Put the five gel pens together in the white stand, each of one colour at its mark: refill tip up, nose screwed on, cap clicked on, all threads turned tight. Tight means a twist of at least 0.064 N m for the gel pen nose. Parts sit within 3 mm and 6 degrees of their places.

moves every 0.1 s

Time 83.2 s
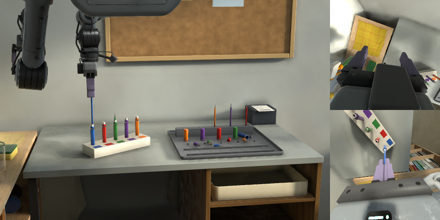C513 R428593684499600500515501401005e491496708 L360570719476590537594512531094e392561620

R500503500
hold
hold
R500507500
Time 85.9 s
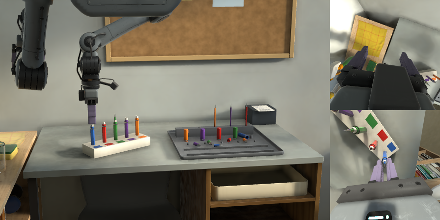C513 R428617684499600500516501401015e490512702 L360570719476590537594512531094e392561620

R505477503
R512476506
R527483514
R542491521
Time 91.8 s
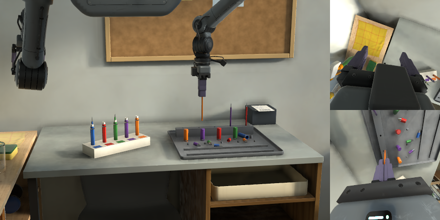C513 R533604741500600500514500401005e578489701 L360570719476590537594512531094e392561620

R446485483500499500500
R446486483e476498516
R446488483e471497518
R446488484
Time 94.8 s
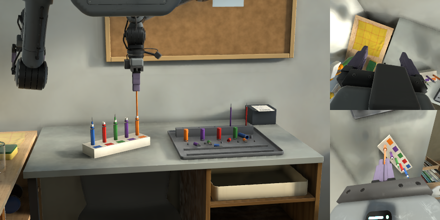C513 R468594716499600500515501401005e535493717 L360570719476590537594512531094e392561620

hold
hold
R500507500
R500515500
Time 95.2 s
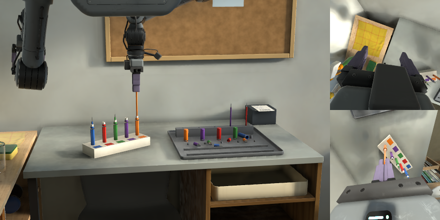C513 R468595717499600501516501401005e535494717 L360570719476590537594512531094e392561620

R500525499
R500532500
R500536500
R500536500e494518495
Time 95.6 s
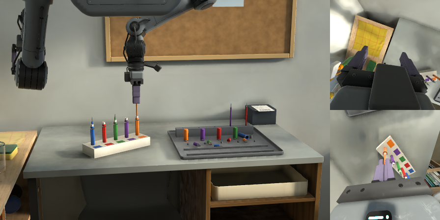C513 R468606716499600500516500401005e532502715 L360570719476590537594512531094e392561620

R500530500e494513496
R500522501
R500513501
R501507499
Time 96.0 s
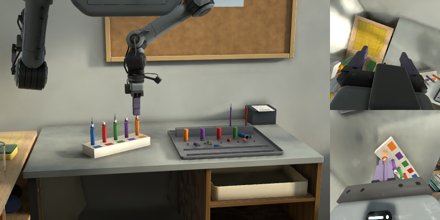C513 R468619716499600500516500401005e529507713 L360570719476590537594512531094e392561620

R500502500
R500500500500500501500
hold
hold
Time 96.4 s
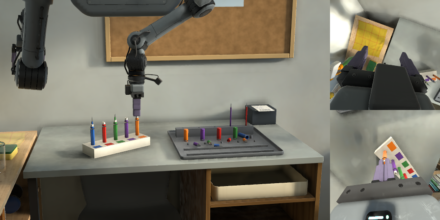C513 R468619716498600501516501401005e530508713 L360570719476590537594512531094e392561620

R500500500500500500510
hold
hold
hold
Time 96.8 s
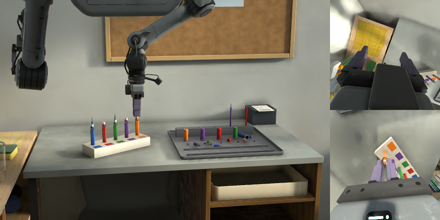C513 R468619716498600501516501401015e530508713 L360570719476590537594512531094e392561620

hold
hold
hold
hold
hold
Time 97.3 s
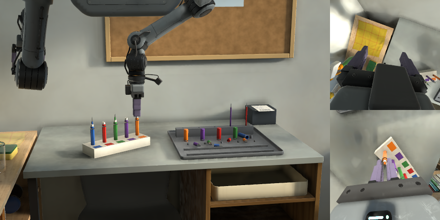C513 R468619716498600501516501401015e530508713 L360570719476590537594512531094e392561620

R499493500
R500484500
R504477502
R511476504
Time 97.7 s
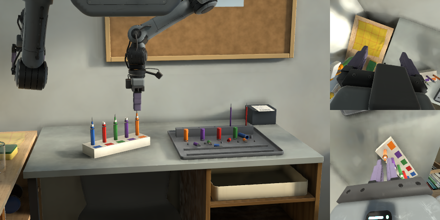C513 R469612717498600501516501401015e532504714 L360570719476590537594512531094e392561620

R526482509
R542490513
R552495516e541484496
R555497517e541485493
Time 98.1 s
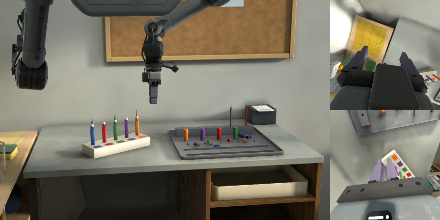C513 R488607723498600501516501401015e547498714 L360570719476590537594512531094e392561620

R556498518
R557499517500500499500
R556499517
R556500518
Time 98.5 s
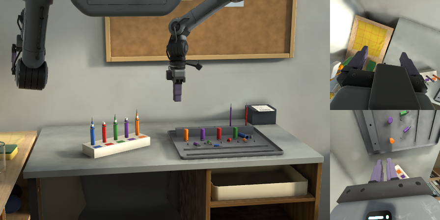C513 R513607731499600501516501401015e566493708 L360570719476590537594512531094e392561620

R557501518e529490485
R556501518500501500500
R556501518
R556502517
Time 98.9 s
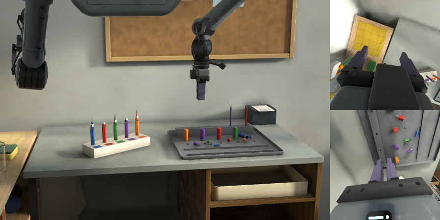C513 R534607738499600500515500401015e578490701 L360570719476590537594512531094e392561620

R553502517
R549502516500500499500e510496492
R543502513e507497494
R536502512e504498497
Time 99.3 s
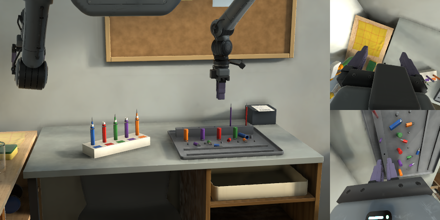C513 R558608745500600500515500401015e583488697 L360570719476590537594512531094e392561620

R530504509e502500498
R523503508
R516504505500501500500
R510503503
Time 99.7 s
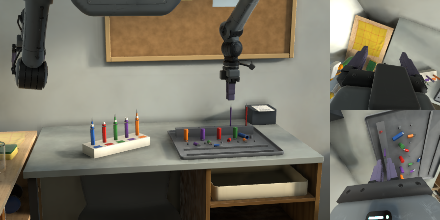C513 R567610748500600500514500401015e584489696 L360570719476590537594512531094e392561620

R505502502
hold
hold
hold
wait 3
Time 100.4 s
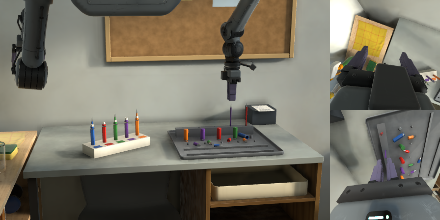C513 R568610748500600500514500401015e584489696 L360570719476590537594512531094e392561620

R499506499
R498513499
R498518499
R499518500
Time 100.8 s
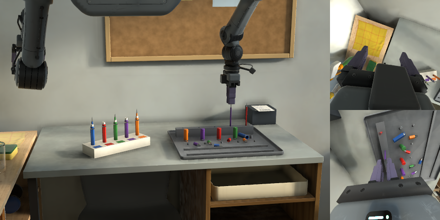C513 R567614748500600500514500401015e582493697 L360570719476590537594512531094e392561619

R500516500
R500512500
R501507500
R500504500
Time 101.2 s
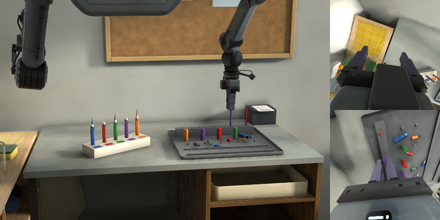C513 R567620748500600500514500401015e580496698 L360570719476590537594512531094e392561619

hold
hold
R501500500500500500485
hold
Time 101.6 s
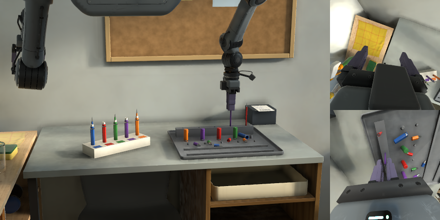C513 R567621748500600500514500401015e579497698 L360570719476590537594512531094e392561620

R500500500
hold
hold
hold
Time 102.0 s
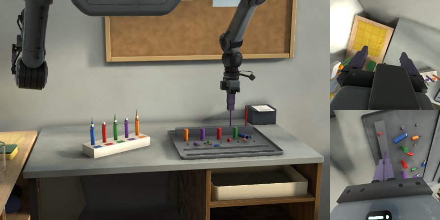C513 R567621748500600500514500401005e579497698 L360570719476590537594512531094e392561620

hold
hold
R500492500500500500504
R500482500
R500472500
